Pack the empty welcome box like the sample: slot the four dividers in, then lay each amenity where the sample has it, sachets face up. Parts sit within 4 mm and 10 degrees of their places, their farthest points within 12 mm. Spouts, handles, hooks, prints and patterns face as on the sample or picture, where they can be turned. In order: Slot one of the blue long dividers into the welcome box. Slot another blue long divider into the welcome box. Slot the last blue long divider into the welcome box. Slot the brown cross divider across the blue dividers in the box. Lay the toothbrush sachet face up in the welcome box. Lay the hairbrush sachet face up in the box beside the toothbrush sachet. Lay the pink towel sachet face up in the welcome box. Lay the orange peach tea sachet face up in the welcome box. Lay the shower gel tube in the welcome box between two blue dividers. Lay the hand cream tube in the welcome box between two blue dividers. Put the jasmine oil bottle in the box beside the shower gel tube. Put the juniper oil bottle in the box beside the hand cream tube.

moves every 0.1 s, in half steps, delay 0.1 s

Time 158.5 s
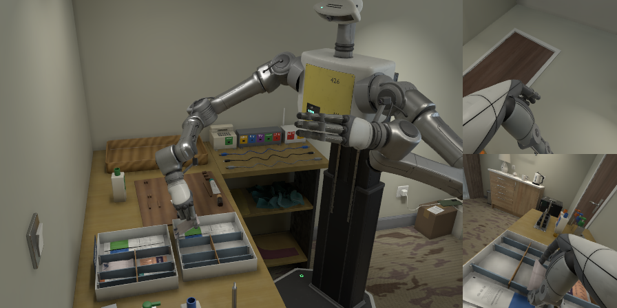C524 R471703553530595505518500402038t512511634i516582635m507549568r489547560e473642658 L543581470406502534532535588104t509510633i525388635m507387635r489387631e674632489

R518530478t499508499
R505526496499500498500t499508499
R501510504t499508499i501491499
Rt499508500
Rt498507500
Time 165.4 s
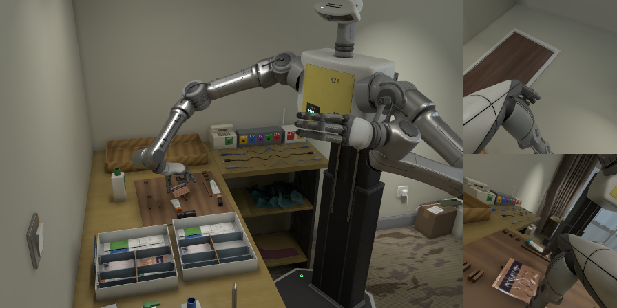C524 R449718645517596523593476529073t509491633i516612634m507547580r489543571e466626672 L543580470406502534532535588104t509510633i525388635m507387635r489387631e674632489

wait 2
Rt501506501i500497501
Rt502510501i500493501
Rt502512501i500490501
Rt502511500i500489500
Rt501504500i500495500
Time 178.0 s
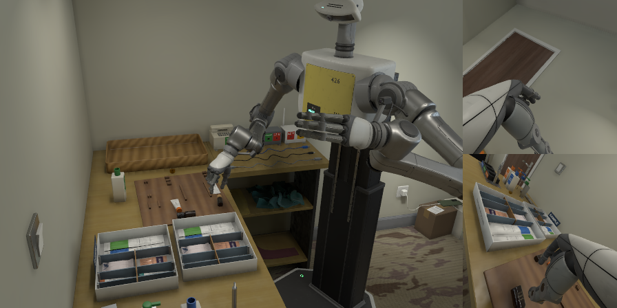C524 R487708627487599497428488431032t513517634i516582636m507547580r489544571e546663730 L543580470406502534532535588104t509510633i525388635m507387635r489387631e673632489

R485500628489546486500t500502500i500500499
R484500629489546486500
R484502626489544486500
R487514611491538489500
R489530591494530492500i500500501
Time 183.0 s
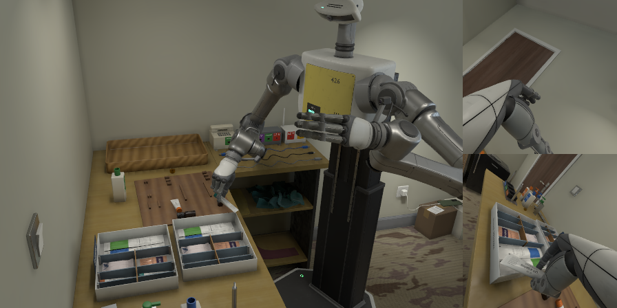C524 R493705591478597495459486410009t515532634i517566635m507548570r489545562e522675702 L543580470406502534532535588104t509510633i525388635m507387635r489387631e673632489

R519490374506456511500
R520490376507456512500
R521490374507456512500
R521490374506456511500
R520490376506458511500
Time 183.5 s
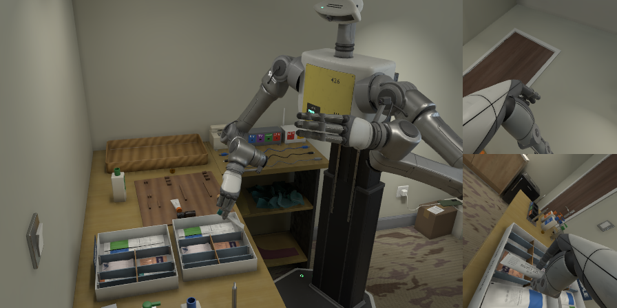C524 R498702558470595492497491400009t515532634i517566635m507548570r489545562e503673672 L543581470406502534532535588104t509510633i525388635m507387635r489387631e673632489

R520492378504460512500
R517496388505464509500
R512514426502476506500
R506530467
R503528495
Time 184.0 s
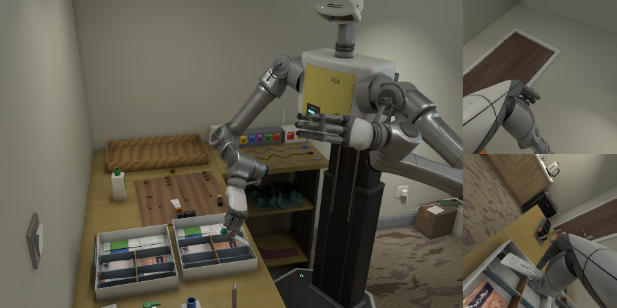C524 R501705535465593489522496403009t515532634i517566635m507548570r489545562e496669651 L543581470406502534532535588104t509510633i525388635m507387635r489387631e673632489

hold
hold
hold
hold
hold
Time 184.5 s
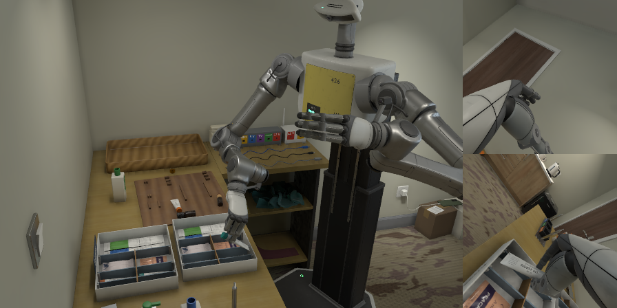C524 R501706535466593488522495403009t515532634i517566635m507548570r489545562e497669651 L543581470406502534532535588104t509510633i525388635m507387635r489387631e673632489

R497512503505494496500
R496526501509490492500
R496536501508492494500
R498538501
R501538504502500499500
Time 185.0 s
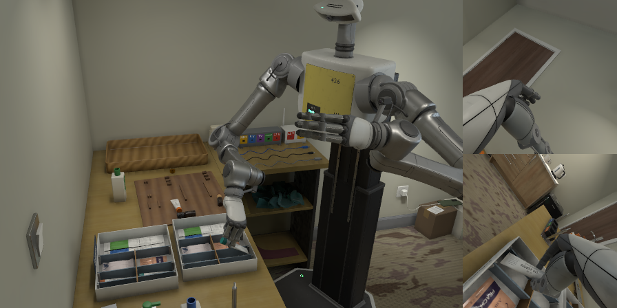C524 R500713535470595491527499404009t515532634i517566635m507548570r489545562e495668650 L543581470406502534532535588104t509510633i525388635m507387635r489387631e673632489

R503532503
R501520504
hold
hold
hold
Rt501506499i501495499
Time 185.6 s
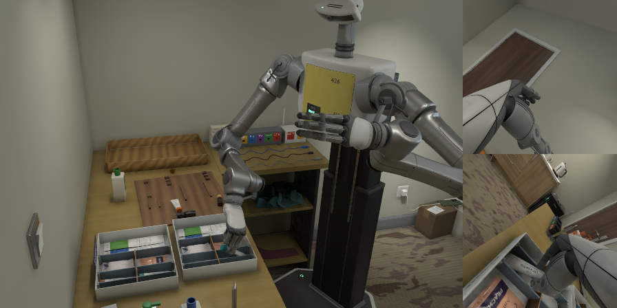C524 R501718535470595491527500404009t515532634i517566635m507548570r489545562e497670650 L543581470406502534532535588104t509510633i525388635m507387635r489387631e673632489

R501498502t500502500i500498500
Rt500499500i500501500
hold
R500498503t500499500
Rt500499500i500501500
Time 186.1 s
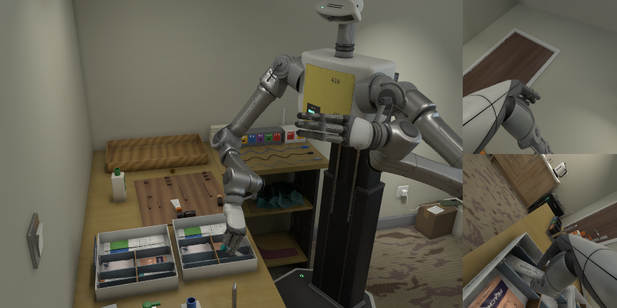C524 R501718535470595491527500404012t515530634i517568636m507548570r489545562e497670650 L543581470406502534532535588104t509510633i525388635m507387635r489387631e673632489

Rt500497500i500503500
Rt499494499i499508499m500500502r500499503
Rt499496500m500499505r500499505
Rt500498500i500505500r500499506
Rt500501500r500499506
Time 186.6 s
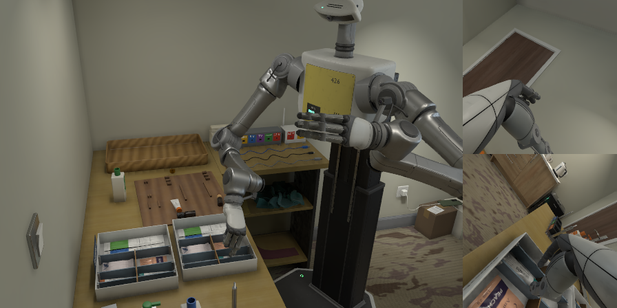C524 R501718535470595491527500404020t514525634i516575635m507547574r489544567e497670650 L543581470406502534532535588104t509510633i525388635m507387635r489387631e673632489

Rm500500502
Ri500499500m499500506
Rr500500501
Rm500500502r500500501
R500496503m500501501
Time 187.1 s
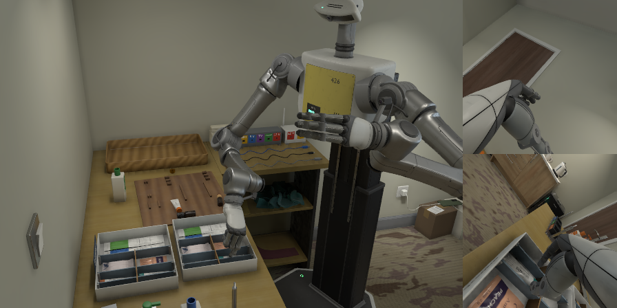C524 R501718535470595491527500404019t515526634i516576636m507546579r489544571e497670650 L543581470406502534532535588104t509510633i525388635m507387635r489387631e673632489

R500480503
R500462503
R501452502
R503456503
R503472503
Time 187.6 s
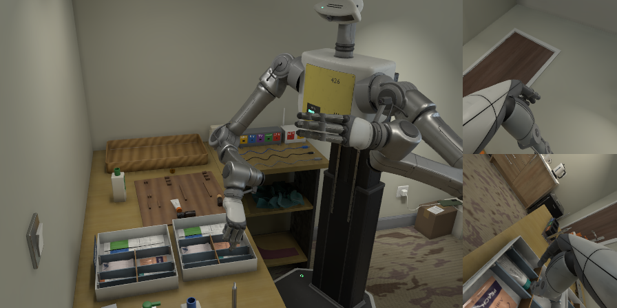C524 R501710535470595491527499404019t515526634i516576636m507547580r489544571e494667649 L543581470406502534532535588104t509510633i525388635m507387635r489387631e673632489

R500488503
hold
hold
Ri500501500
Rt501507501i500512500m500500506r500500501
Rt505530497i501535497m498512535r500499517
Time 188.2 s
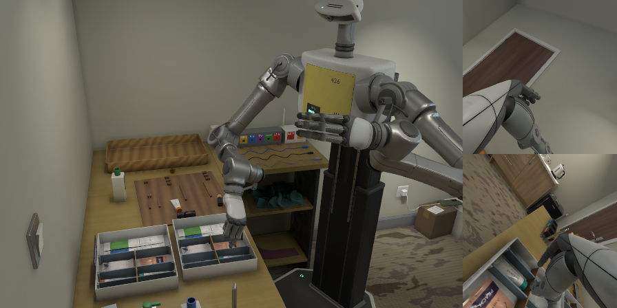C524 R501709535470595491527500404019t515527634i517578636m507547581r489543571e494667649 L543581470406502534532535588104t509510633i525388635m507387635r489387631e673632489

Rt511556485i505561483m496558555r496527551
Rt514569467i508561475m498605532r493583551
Rt512553468i509541476m500606495r492606521
Rt506526480i508519484r496584488
Rt502506495i505504496m501514490
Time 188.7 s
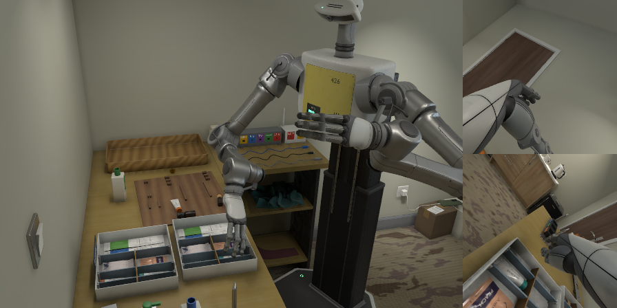C524 R501709535470595491527500404037t530602604i526650610m504660616r481642618e494667649 L543581470406502534532535588104t509510633i525388635m507387635r489387631e673632489

Rt500499500i499489510m500492506r500511491
Rt498487501i491455528m499448523r500482511
Rt496470494i490422528m500404500r504424515
Rt494454486i494417514m502403465r507395479
Rt495460484i499443501m503438449r507417451
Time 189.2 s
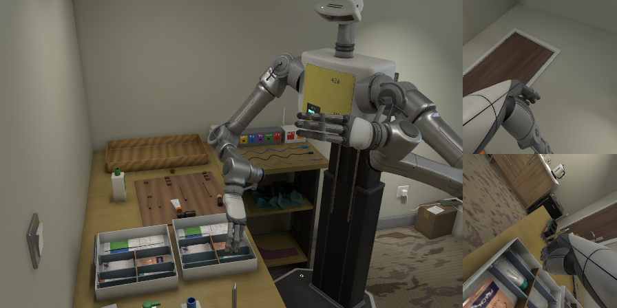C524 R501709535470595491527500404000t525572605i517586639m504567620r485578625e494667649 L543581470406502534532535588104t509510633i525388635m507387635r489387631e673632489

Rt498479484i502467496r504465448
Rt499492493i501486496
R501498502t500497498i500495499m500499493r500500491
R501498504t500498499
R498502523502504490500t500498498i500499500r500500498
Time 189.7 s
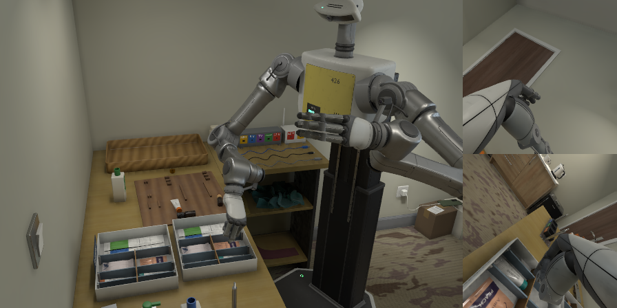C524 R501709535470595491527500404000t523550589i518553635m506547581r489544572e494667649 L543581470406502534532535588104t509510633i525388635m507387635r489387631e673632489

R493508545504508479500t500498498i500501500e487492534
R490512560506512472500i500499500
R491516564508512468500
R491526562508512468500
R492538553506510472500
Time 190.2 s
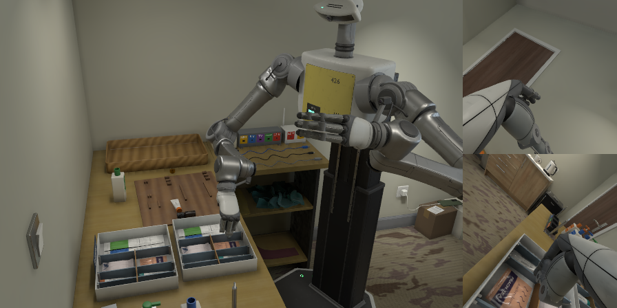C524 R499713549492600498518499402000t523548587i519552634m506547580r489544571e491665661 L543580470406502534532535588104t509510633i525388635m507387635r489387631e673632489

R495552535505506483500
R498556517502502493500
R501546507
R500532503
R500520503
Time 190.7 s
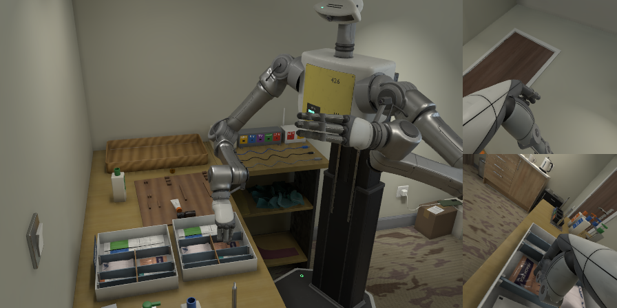C524 R499725553500600500515500401000t523548587i519552635m506547580r489544571e494668665 L543581470406502534532535588104t509510633i525388635m507387635r489387631e674632489

R500514503
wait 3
R501502502
hold
R504502502
R506500501
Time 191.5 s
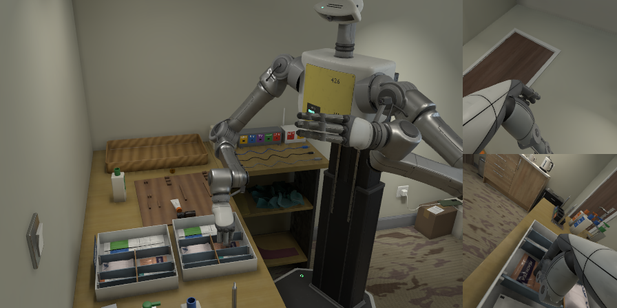C524 R499727553500600500515500401000t523548587i519551634m506547580r489544571e495668665 L543581470406502534532535588104t509510633i525388635m507387635r489387631e673632489

R507500499
R507502499
R506502501
R504500502
R501496502
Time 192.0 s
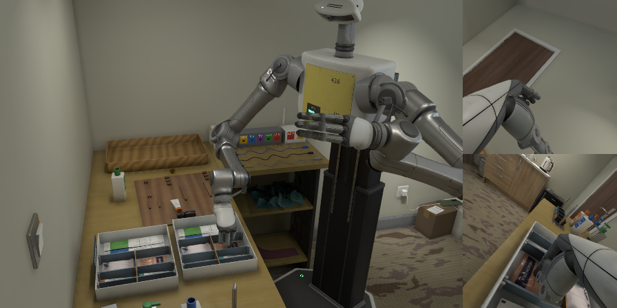C524 R500727552500600500515500401000t523548587i519550634m506547580r489544571e495669664 L543581470406502534532535588104t509510633i525388635m507387635r489387631e673632489

R501490502
R500470503i500502501
R500450503i500501500
R500440503
R501440502
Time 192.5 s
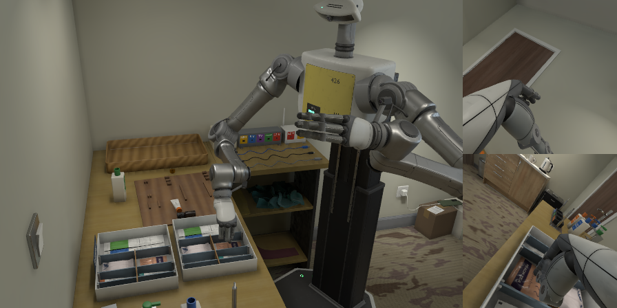C524 R500719552500600500515500401000t523548587i519550634m506547580r489544571e493666665 L543580470406502534532535588104t509510633i525388635m507387635r489387631e673632489

R501460502i500502501
Ri500502501
hold
hold
Rt500500502i499503501
Rt498500516i497518504
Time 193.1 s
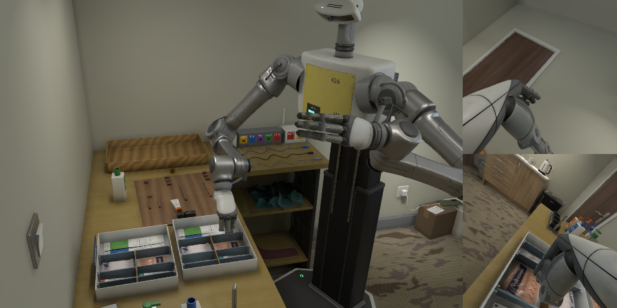C524 R501714552500600500515500401000t522548587i519552635m506547580r489544571e491665664 L543581470406502534532535588104t509510633i525388635m507387635r489387631e673632489

Rt494483540i497539504
Rt488454545i498550500
Rt489447530
Rt492459509i500527495
Rt497480498
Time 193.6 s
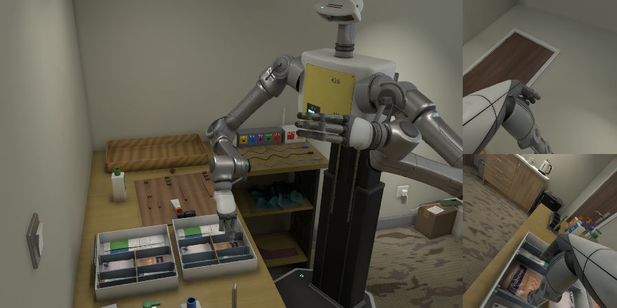C524 R501714552500600500515500401054t511503635i516600637m506547580r489544571e491665664 L543581470406502534532535588104t509510633i525388635m507387635r489387631e673632489

Rt499492498
hold
R498488507t500504500i500498500
R493468511498496501500t501509501i500494500
R480462526498482501500t502511501i500492500
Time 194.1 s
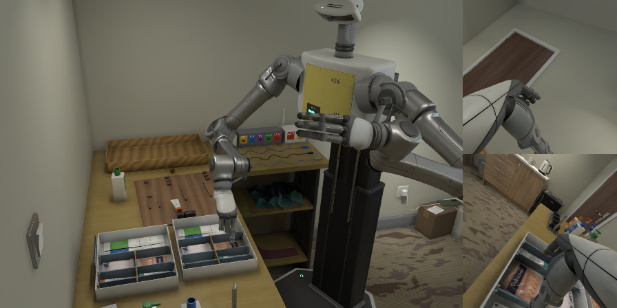C524 R500711553499600500516500401065t510495633i516605636m506547580r489544571e490664665 L543581470406502534532535588104t509510633i525388635m507387635r489387631e673632489

R459476551497464500500t502511500i500493499
R446492570497452500500t502511500i500493499
R438500576497446500500t502511500i500491500
R440500575499444498500t502511500i500490500
R442498571499446498500t502511500i500489500
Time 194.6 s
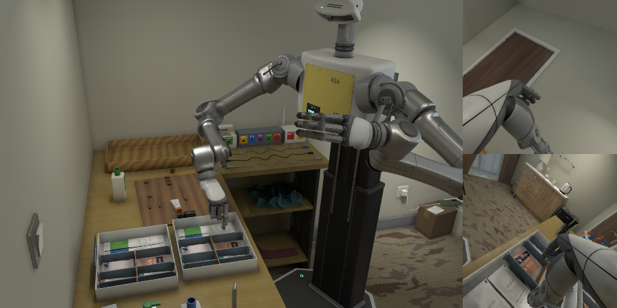C524 R487709568499600497553498415041t512512634i516592635m506547580r489544571e475644676 L543580470406502534532535588104t509510633i525388635m507387635r489387631e673632489

R445496568499446498500t499500500i500499500
R445498568497446500500t500508499i501491499m500500499r500500499
R446498567497446500500t500498500i500498500m500500501r500499500
R446498567499444498500t500501500i500495500r500500501
R446498567499444498500t500499500i500499500m500500501r500500501
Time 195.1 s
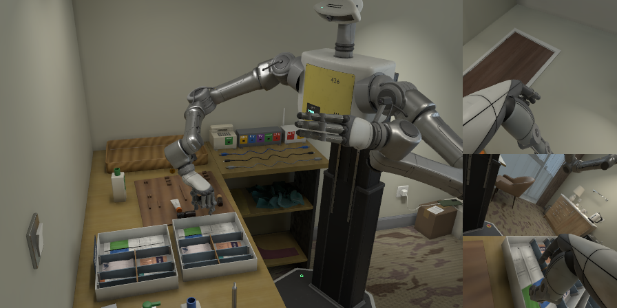C524 R474709585501600494586497449032t513517634i516584635m506547580r489543571e470633678 L543580470406502534532535588104t509510633i525388635m507387635r489387631e674632489

R446498567499444498500t501514498i502485498m500500498r500501498
R445498568497446500500t500499500i500499500m500500499r500500499
R443498569498446501500t500500501
R443500572500444500500t499495501m500500501r500500501
R443498572500444500500r500500501
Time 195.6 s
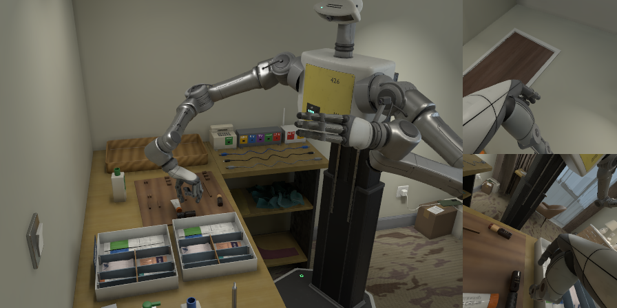C524 R460709602504600493600496495029t513519634i517581635m506547580r489543571e468630676 L543580470406502534532535588104t509510633i525388635m507387635r489387631e674632489

R443504569498448501500
R448518566498452501500
R461536550501464502500
R480550526501482502500
R496544508501494502500e504518473
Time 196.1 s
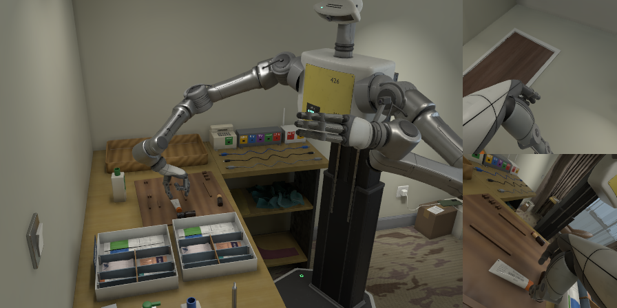C524 R448715615507600493596496529029t513520634i516582635m506547580r489543571e468631671 L543580470406502534532535588104t509510633i525388635m507387635r489387631e674632489

R503524503
R501504502
hold
hold
R500510503t501504500i500497500
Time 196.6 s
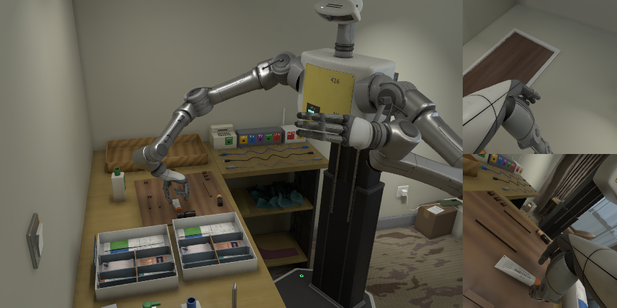C524 R449718615506600493595496530029t513520634i516582635m506547580r489543571e468632670 L543580470406502534532535588104t509510633i525388635m507387635r489387631e674632489

R500524503t501505500i500496500
R501532502t501505500i500496500
R503532500t501504500i500496500
R503524500t501503500i500496500
R503516503t501503500i500496500
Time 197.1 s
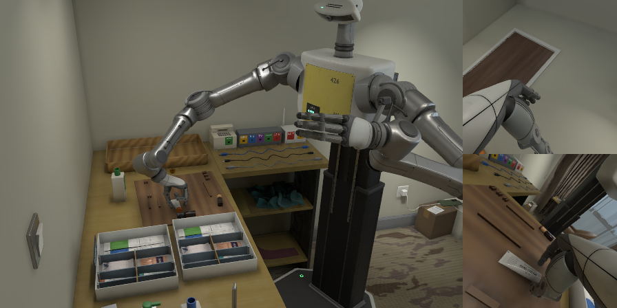C524 R448725615506600493595496530020t514526634i517577635m506547580r489543571e470636667 L543581470406502534532535588104t509510633i525388635m507387635r489387631e674632489

Rt500503500i499496500
Rt500503500i499496500
Rt501503500i500496500
Rt500504500i500495500
Ri500495500
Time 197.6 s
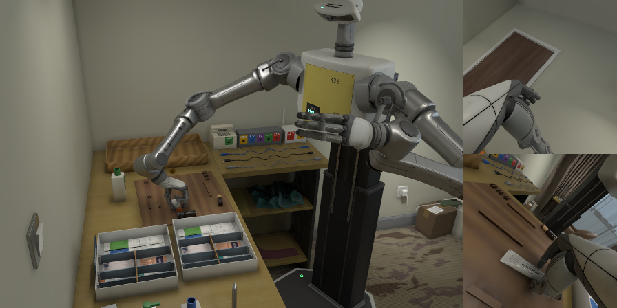C524 R449726615506600493595496530013t515530634i517571635m507547580r489543571e470636667 L543580470406502534532535588104t509510633i525388635m507387635r489387631e674632489

Rt501504500i500495500
Ri500495500
Rt500502499i500497499
Rt500506499i501493498m500500498r500500498
Rt500507498m500500496r500500497
Rt501508498i501493498r500500497
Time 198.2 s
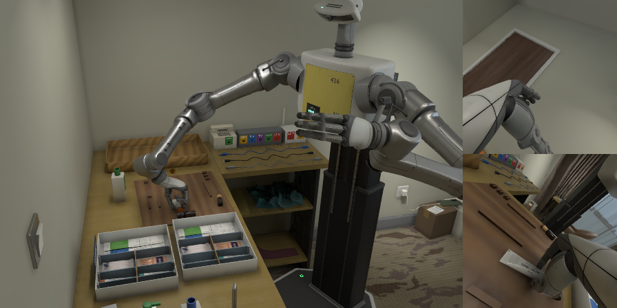C524 R449726615506600493595496530009t515532634i517567635m507547579r489544571e470636667 L543580470406502534532535588104t509510633i525388635m507387635r489387631e674632489

Rt501508498m500500497r500500497
Rt500507498m500500497r500500497
Rt500507498m500500497r500500497
Rt500507498m500500497r500500497
R501494502t500507498m500500497r500501497
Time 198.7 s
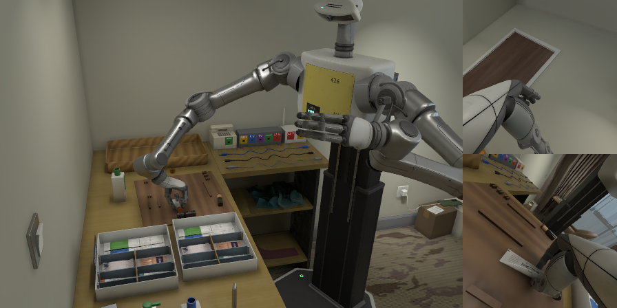C524 R449726615506600493595496530008t516533634i517567635m507547574r489544566e470636667 L543580470406502534532535588104t509510633i525388635m507387635r489387631e674632489

R501474502
R500450500t500507499m500500497r500501498
R502430493500504500500
R508424481498510501500t500507499m500501498r500501499
R516438453493526503500e490472516
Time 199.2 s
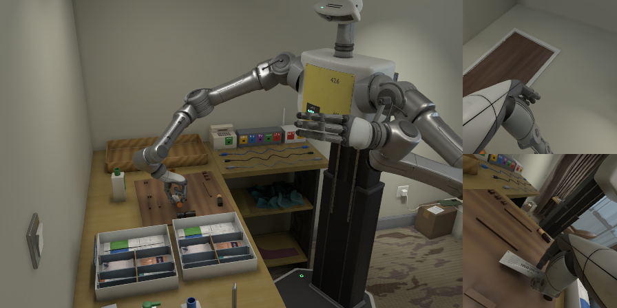C524 R449716614506600493596497528008t516533634i517567635m507547570r489545562e468630672 L543580470406502534532535588104t509510633i525388635m507387635r489387631e674632489

R526460427488538507500
R529478412485546507500
R529486409485548507500
R529490412482550507500
R530492414482550510500
